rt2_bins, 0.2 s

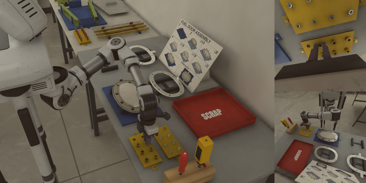R 565 -247 884, 0 0 -100, -1 -100 0, 16. Base. Camera 191 -951 1788, 33 71 -62, 91 -41 1

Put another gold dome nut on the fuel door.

0 128 128 140 128 128 128 255 128 128 128
